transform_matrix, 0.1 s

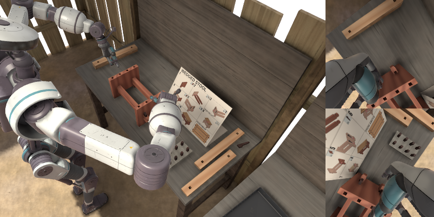R 559 -228 183, 3 86 -52, -2 -52 -86, 86, tips 22 -15 151, 21 130 153, 8 55 93. L 571 229 189, 0 -86 -51, -1 -51 86, 0, tips 30 -55 100, 26 -62 154, 8 -55 94. Base. Camera 53 -946 1323, 37 48 -79, 79 -61 0
right matrix: 0.999 -0.016 0.029 0.559 -0.033 -0.517 0.855 -0.228 0.002 -0.856 -0.518 0.183; gripper: 0.086; thumb: 0.022 -0.015 0.151; index: 0.021 0.130 0.153; middle: 0.008 0.055 0.093
left matrix: 1.000 -0.011 0.000 0.571 -0.006 -0.510 -0.860 0.229 0.009 0.860 -0.510 0.189; gripper: 0.000; thumb: 0.030 -0.055 0.100; index: 0.026 -0.062 0.154; middle: 0.008 -0.055 0.094
base: 0.000 0.000 0.000

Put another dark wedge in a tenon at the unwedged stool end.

right matrix: 0.999 -0.016 0.029 0.559 -0.033 -0.517 0.855 -0.228 0.002 -0.856 -0.518 0.182; thumb: 0.021 -0.014 0.152; middle: 0.009 0.054 0.093
left matrix: 1.000 -0.011 -0.001 0.571 -0.006 -0.510 -0.860 0.229 0.009 0.860 -0.510 0.188; gripper: 0.026; thumb: 0.024 -0.027 0.146; index: 0.026 -0.108 0.158; middle: 0.007 -0.075 0.135
